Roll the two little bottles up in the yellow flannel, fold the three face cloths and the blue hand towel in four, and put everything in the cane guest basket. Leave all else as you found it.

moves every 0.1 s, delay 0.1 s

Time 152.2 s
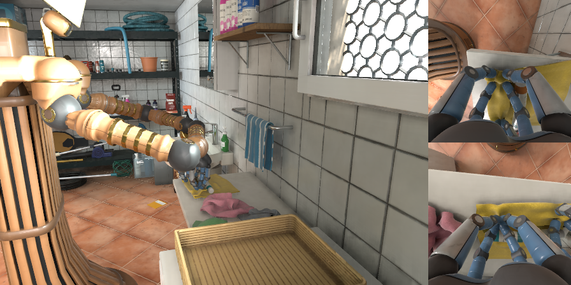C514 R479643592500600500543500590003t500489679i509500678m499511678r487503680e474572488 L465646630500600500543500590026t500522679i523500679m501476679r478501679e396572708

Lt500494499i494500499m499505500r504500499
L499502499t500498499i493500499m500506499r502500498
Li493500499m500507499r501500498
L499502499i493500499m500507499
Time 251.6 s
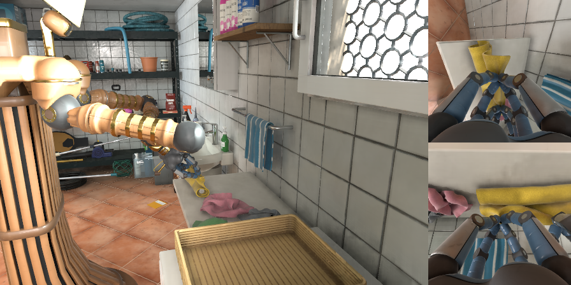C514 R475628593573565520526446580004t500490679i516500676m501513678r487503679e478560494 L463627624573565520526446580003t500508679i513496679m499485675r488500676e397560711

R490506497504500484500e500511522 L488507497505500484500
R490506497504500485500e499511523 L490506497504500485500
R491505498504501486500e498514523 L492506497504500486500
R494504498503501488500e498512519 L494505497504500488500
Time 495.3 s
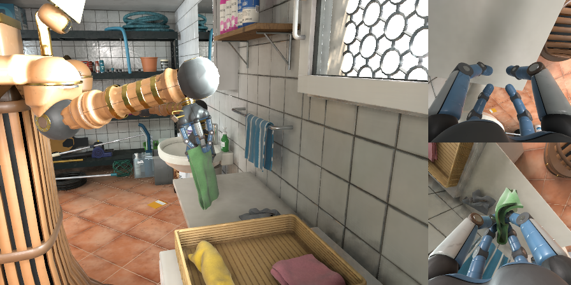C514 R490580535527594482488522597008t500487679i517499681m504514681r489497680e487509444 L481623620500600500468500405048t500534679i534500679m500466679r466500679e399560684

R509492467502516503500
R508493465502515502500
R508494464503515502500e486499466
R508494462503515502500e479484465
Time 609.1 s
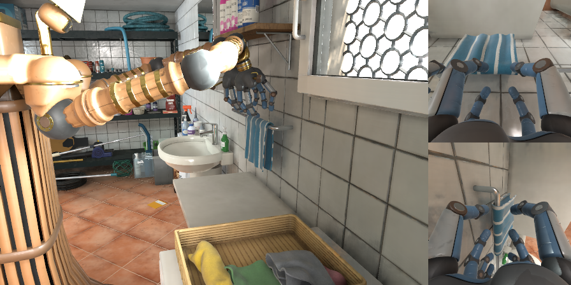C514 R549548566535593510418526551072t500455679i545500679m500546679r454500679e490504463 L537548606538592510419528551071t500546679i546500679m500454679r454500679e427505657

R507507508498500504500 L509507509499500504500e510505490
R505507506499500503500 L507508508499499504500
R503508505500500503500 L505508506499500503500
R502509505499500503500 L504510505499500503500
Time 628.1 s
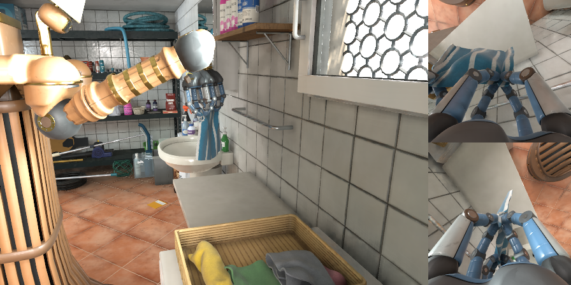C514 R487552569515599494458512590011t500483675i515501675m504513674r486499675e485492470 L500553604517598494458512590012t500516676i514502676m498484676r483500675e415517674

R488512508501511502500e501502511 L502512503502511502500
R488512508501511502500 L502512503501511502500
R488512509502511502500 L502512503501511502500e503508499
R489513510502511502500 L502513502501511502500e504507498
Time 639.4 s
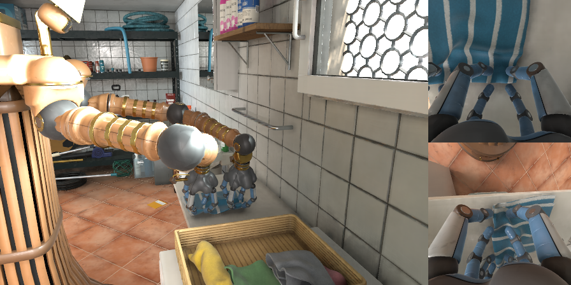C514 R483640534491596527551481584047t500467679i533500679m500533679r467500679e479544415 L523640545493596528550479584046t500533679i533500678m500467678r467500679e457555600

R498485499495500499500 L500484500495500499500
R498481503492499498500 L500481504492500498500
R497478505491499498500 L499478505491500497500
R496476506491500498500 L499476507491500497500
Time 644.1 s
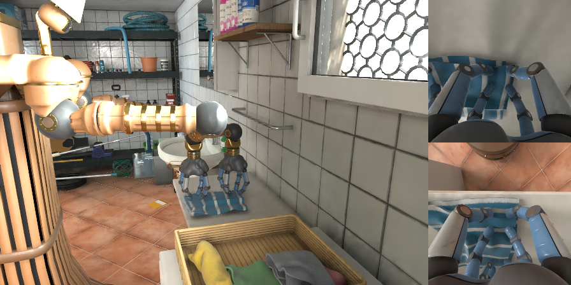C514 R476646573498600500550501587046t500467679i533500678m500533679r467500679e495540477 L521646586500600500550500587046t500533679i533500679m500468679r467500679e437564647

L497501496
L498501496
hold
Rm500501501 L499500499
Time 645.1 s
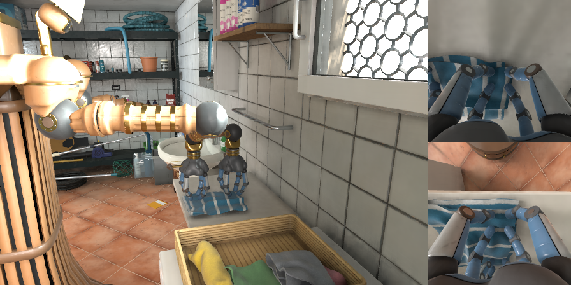C514 R476646574498600500550501587039t500472679i530500679m500530679r471500679e495540477 L520646585500600500550500587038t500529679i529500679m500471679r470500679e438564647

Rt500505500i496500500m500494499r506500499 Lt500495500i494500500m500505500r505500500
R499503499t500506499i495500500m500494499r507500499 L500503500t500494499i493500499m500506499r506500499
Rt500506500i495500500m500499500 Lt500494499i498500498m500507499r506500499
R498502499t500506499i494501499r507500499 Lt500494500i498500499m500502499r507500499
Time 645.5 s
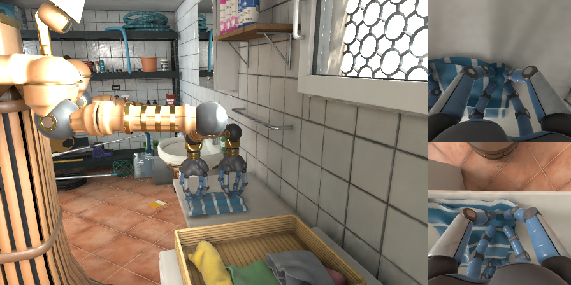C514 R476646574499600500550501587030t500478679i527499679m500527680r476500680e495541477 L520646584500600500550500587028t500522679i526500680m500474680r475500680e438564647

Rt500505500i493501499m500499499r507500499 Lt500495500r507500499
Rt500506500i493501499r502499499 L499502500t500494500r502500499
Rt500505500i494501499 Lt500495497i494500497m499508497r507500496
Rt500507499i493501499 L499503500t500490495i486500494m499516494r515500493
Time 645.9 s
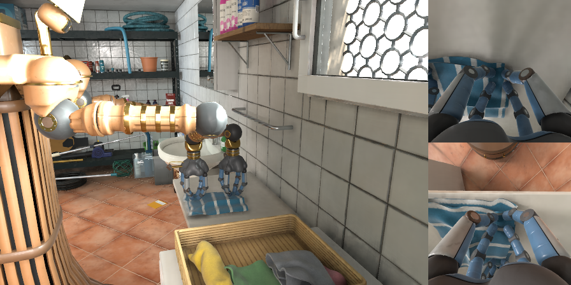C514 R476646574499600500550501587026t500483680i523500680m499528680r478501680e495541477 L520646584500600500550500587025t500519681i526500680m501474680r476500680e438564647

R499502499t500503498i497500498r504499498 Lt500487492i480500490m499522490r521501489
Rt500507496i490500495m501490496r511499495 Lt500487493i482501491m499520490r520501490
R499502500t500512493i483500491m501483492r518499492 Lt500492495m499512493
R499501500t500514492i480500489m501480490r520499490 L499501500i495500497
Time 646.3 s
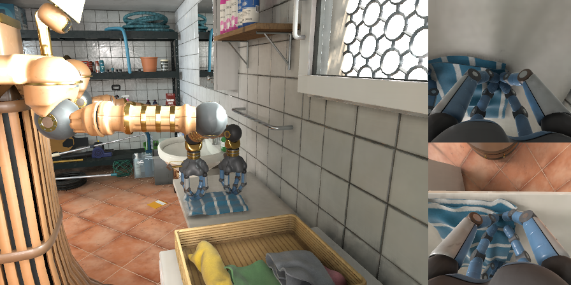C514 R476646573498600500550501587023t500485679i521500679m499527679r480501679e495541477 L520647584500600500550500587007t500512676i511500673m502486675r486499676e438565647

R499501499m500486493r513500493
R499501499i490498494m500493497
Rt500507496 L499502500
R499501500
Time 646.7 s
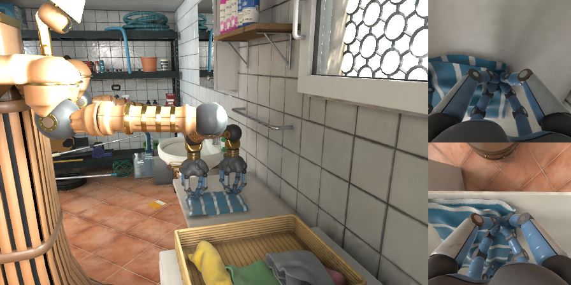C514 R476647573498600500550501587002t500492676i510502674m500513673r489502675e495541477 L520647584500600500550500587007t500513676i510500673m502486675r486499676e438565647

hold
R499501499
R499501499 L499503500
R499502500
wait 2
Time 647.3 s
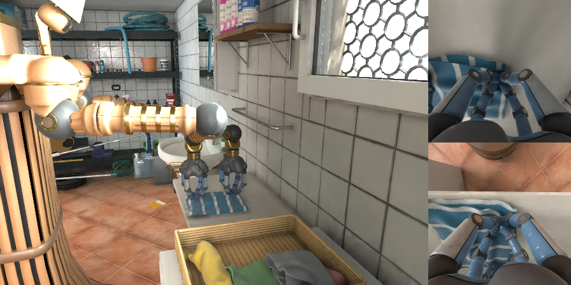C514 R476647574498600500550501587002t500492676i510502674m500513673r489502675e495541477 L520647584500600500550500587007t500513676i510500673m502486675r486499676e437565647

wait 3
R500502500 L498502500
R501502500
R501501500 L497503500500500500500
hold
R501502500 L497502500
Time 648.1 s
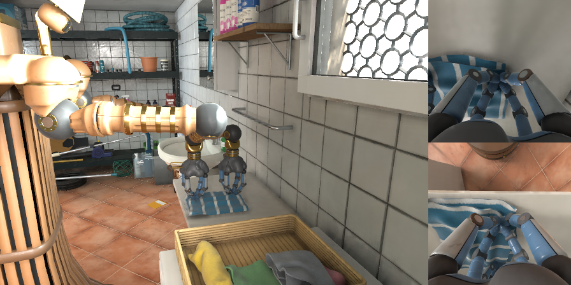C514 R476647574498600500550501587002t500492676i510502674m500513673r489502675e495542478 L520647584500600500550500587007t500513676i510500673m502486675r486499676e437565647

L497503499
R501502500 L497503499
L497504499
R501502500 L497504499
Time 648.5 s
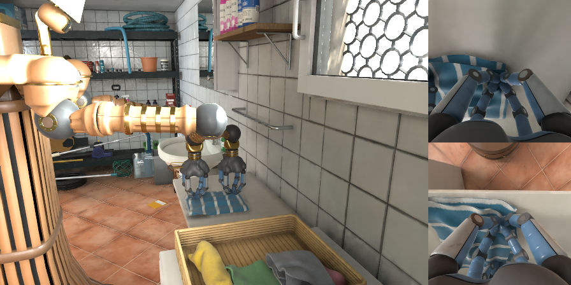C514 R477647574498600500550501587001t500492676i510502674m500513673r489502675e495542478 L520647584501600500550500587007t500513676i510500673m502486675r486499676e437565648

hold
R501502500 L497504500
hold
hold
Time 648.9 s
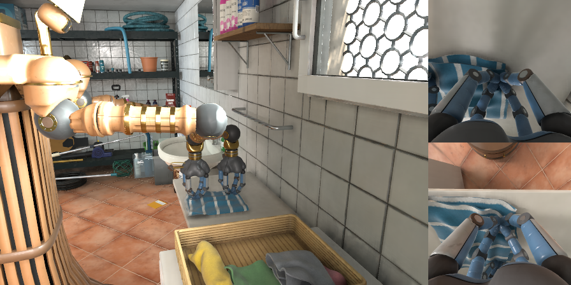C514 R477647574498600500550501587001t500492676i510502674m500513673r489502675e495542478 L519647584501600500550500587007t500513676i510500673m502486675r486499676e437565648

hold
R500501499 L498502499
R500499499 L498500499
R501498499 L498497499
R500496499 L498494499
R500494500i491498495 L498492500
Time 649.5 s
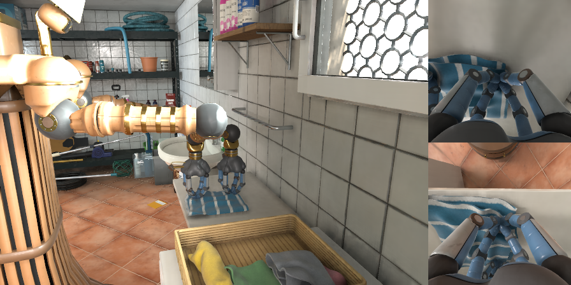C514 R478647574498600500550501587002t500492676i510502674m500513673r489501675e495541477 L519647584500600500550500587007t500513676i510500673m502486675r486499676e437565648

R499494500 L498492500
R498495500 L498493500
R496495499 L497495499
R494495499 L494496500
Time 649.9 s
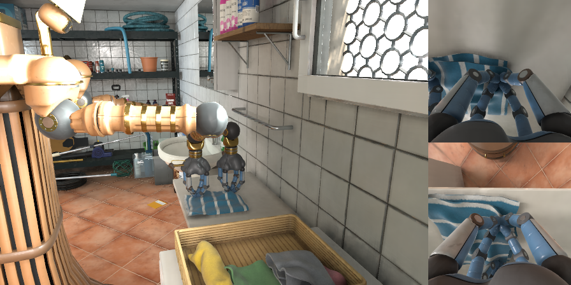C514 R477645574498600500550501587002t500492676i510501674m500513673r489501675e495540477 L518643584500600500550500587006t500513676i510500673m502487675r486499676e436564649

R492496499 L491497501
R491497499 L490497501
R492498499t500508495 L491498501
R493499499 L493499500
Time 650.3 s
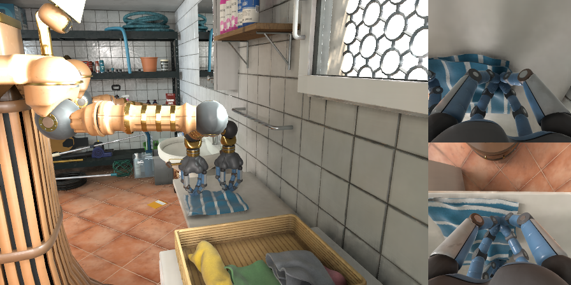C514 R475643574498600500550501587002t500491676i510502675m500513673r489501675e495540477 L515642584500600500550500587006t500512676i510500673m502487675r486499676e435564651

R495499499t500498503i506498505m500508506r495499504 L495500500
Rt500500503i503498505m500505506r498499504 L497499500
Rt500502501i501498503m500503504
Rt500505500i496499501m500497501r504499501
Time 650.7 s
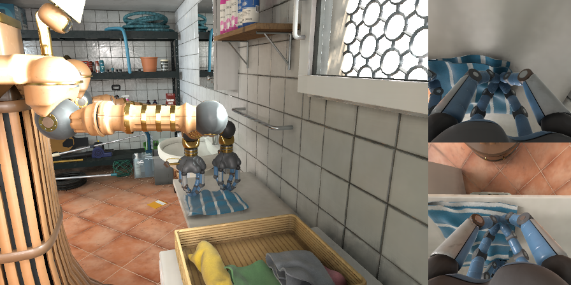C514 R473643573498600500550501587010t500489680i514501679m500518679r486501679e495540477 L513642585500600500550500587006t500512676i510500673m502487675r486499676e434564652

Rt500505499i494499500m500495500r505499500
Ri494499499m500495500r506499499
Rt500493498i503499499m501500500r497499499 L499500500t500495497i498500499m498508496r510501494
R500501500t500490497i510499498m500507499r491499498 L499501500t500504500i507500503m498497500r499501499
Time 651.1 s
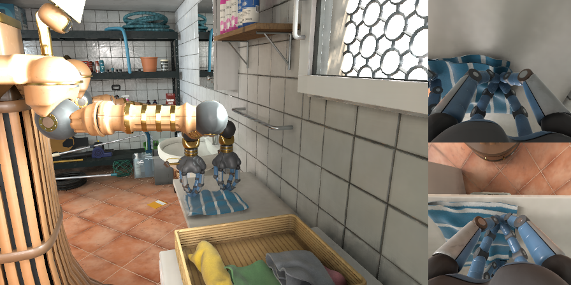C514 R473643573498600500550501587005t500490681i512501681m500515679r488501680e495540477 L513642585500600500550500587006t500512676i510500673m502487675r486499676e434564652

R500503500t500488499i510499499m500508500r490499499 L499502500t500515502i517500505m498486503r487501502
R500503500t500492500i508500500m500507500 L499502500t500518503i520499506m498482504r483501503
R500503500 L499502500t500515502m499484504r484501503
R500503500 L499501500t500506501r492500501
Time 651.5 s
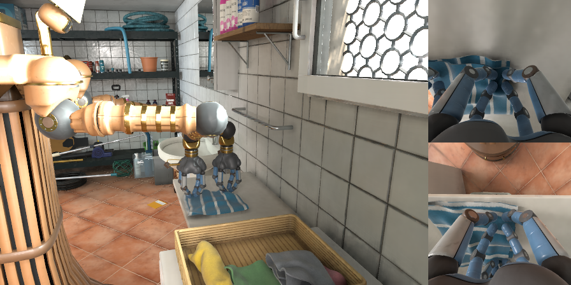C514 R473644574498600500550501587025t500478679i522500679m500522679r478500679e495541477 L513643585500600500550500587035t500528679i527500678m500474678r473500678e434565652

R500502501 L499502500m500495501r497500500
R500502501 L499502500m500497500
R500503500 L499502500
R500503500 L499502500
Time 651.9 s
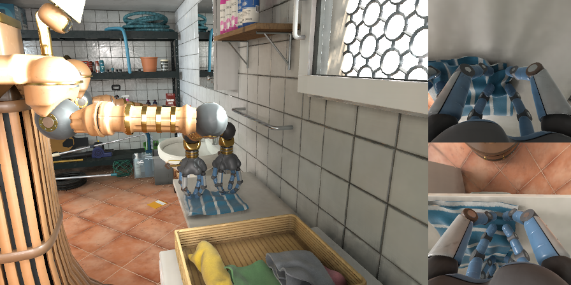C514 R474646574498600500550501587026t500477679i522500679m500523679r478500679e495542478 L513644585500600500550500587045t500532679i531500679m500467679r468500679e434565652

R501502500 L499502500
R501503500 L499501500
R500503500 L499501500
R500502500m499501501r499501500 Lm501500501
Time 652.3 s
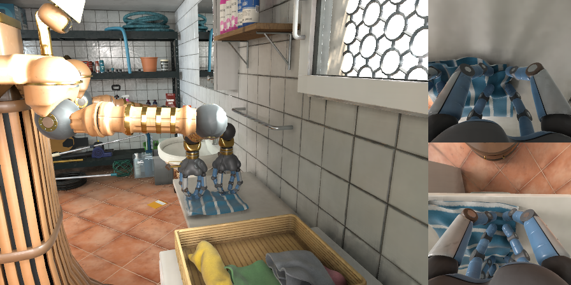C514 R474646574498600500550501587025t500477679i522500679m500522678r478499679e495542478 L513645585500600500550500587045t500532679i531500679m499467679r468500679e434566652

Ri501500500
Rm499502501 Lm501501501
Rr498501501
Rm499503502 Lm501501500
hold
R499502500
R497502499 L501501500
R495502498r498502501 L502501501m501501499
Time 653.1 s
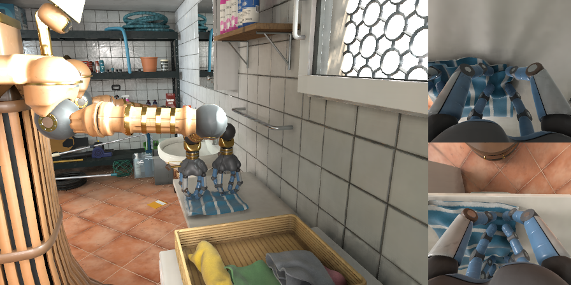C514 R474647574498600500550501587025t500477679i522500678m500522679r478500678e495543478 L513645585500600500550500587044t500532679i531500679m500468679r468500679e434566652

R494502498m499503501r498501501 L502501501
R493502498i502500501m500503501 L501501500
R493502498t500499501 L502500500
R493502498i502500501m501502501 L502500500
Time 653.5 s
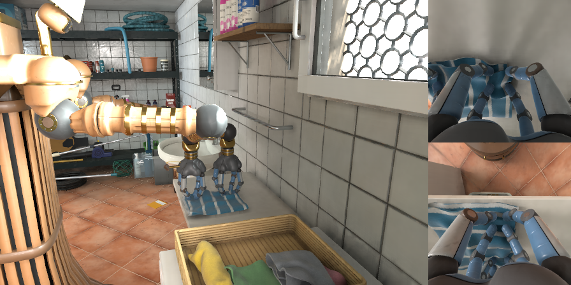C514 R472646574499600500550501587026t500478679i522500678m498523679r477501679e495543478 L514646586500600500550500587043t500532679i531500679m501469678r468500679e434566652

R493502498m502502501r499499501 L502500500
R494502498 L502500500m499500501
Rt500498500r500498500
Rm502501501
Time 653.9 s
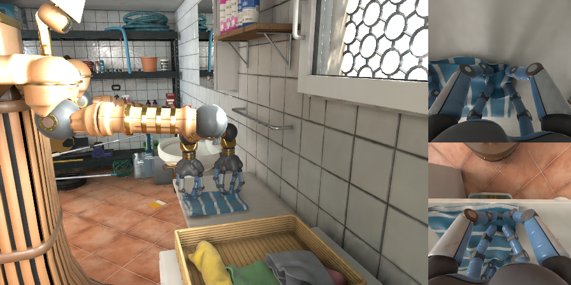C514 R470646573499600500550501587026t500478679i523500679m499524679r476501679e495543478 L516646586500600500550500587043t500532679i532500679m501469679r468500679e434566651

Lm499499500
Rr500498500
hold
Rt500499501i502499501
Rr500498500 Lm499499501
Rr501498500
L500500499
Lm499499500
hold
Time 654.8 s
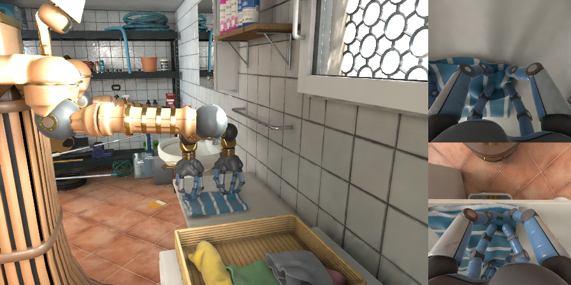C514 R470646573499600500550501587026t500477679i523500679m500523679r477499679e495543478 L516646586500600500550500587044t500532679i532500679m500468679r468500679e435566651

Rm501501500r500499500 L499500499m498499500
hold
L499499499
R498498499e500495502 L499495499e502495498
R498490499r500500501e500488502 L499487499e502487498
R498481499i501500501e500483500 L499479500m500499501e501482498
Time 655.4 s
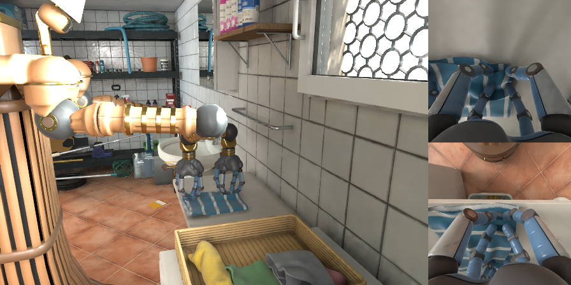C514 R470645573498600500550501587027t500477679i524500679m501523679r477499679e495540478 L516645586500600500550500587044t500532679i532500679m499468679r468500679e435563651

R498474499t500501500i499500500m499500501r500501500e500479499 L499474500m501500500e501479498
R499474499m499500500e500479500 L499474500e502478498
R499479500e500482500 L499479500e502481497
R500480500m500499499e500482501 L500480500e501482497
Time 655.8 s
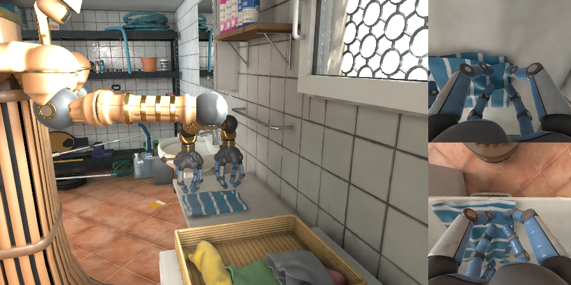C514 R470636573498600500550501587027t500477679i524500680m500524679r477500679e495532478 L516635586500600500550500587044t500532679i532500679m499468679r468500679e435556651

R500479500e500481501 L500479499e502480497
R499482499e500484501 L499482499e502482497
R498490499e500490501 L498490499e501488497
L499496500
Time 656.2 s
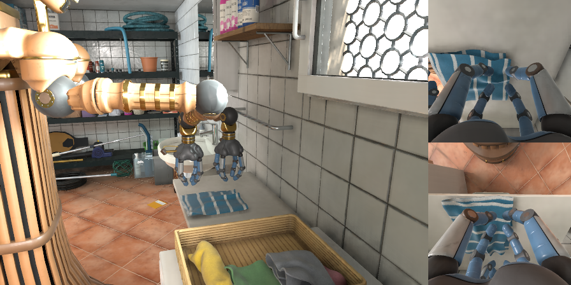C514 R470628573498600500550501587026t500477679i523500679m500523679r477500679e495524478 L516627586500600500550500587044t500532679i532500679m499468679r468500679e435547651

hold
hold
hold
R499499499 L498499500
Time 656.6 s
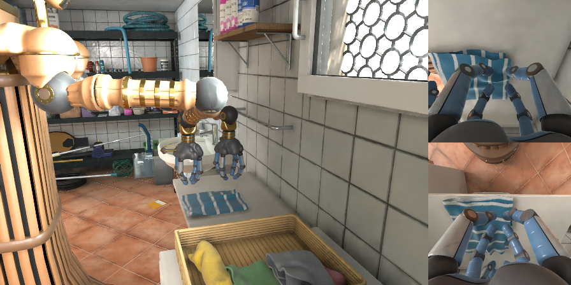C514 R470627573498600500550501587026t500477679i523500679m500523679r477500679e495522478 L516626586500600500550500587044t500532679i532500679m500468679r468500679e435546651

R501499494500497500500t500494500i505500500m500506501r494500500 L497498504500500499500t500506500i506500500m500494500r494500500
R503499488500494500500t500491500i509500500m500509501r491500500 L495498510500500498500t500509500i509500500m500491500r491500500
R505499482500492500500m500508500 L492497516501500497500
R507500478500490500500i505500500e500496480 L489497521501500497500
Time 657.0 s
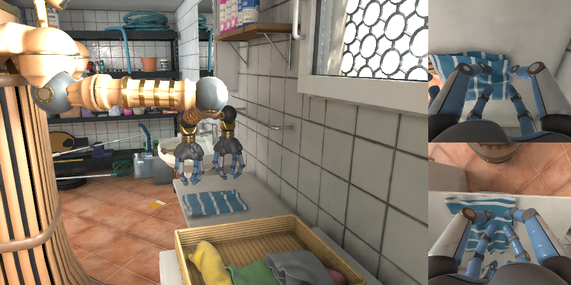C514 R471627571498600500546501589036t500472679i527500679m500527679r473500679e495522475 L515626588502600500550499587054t500537679i536500679m499464679r464500679e433546653

R508500475500487500500e500493476 L487497523501500497500
R509500474500485500500e500493475 L485497523501500496500
R510500475500485500500 L484498520501500496500
R509499477500485500500 L485497517501500496500e482499517
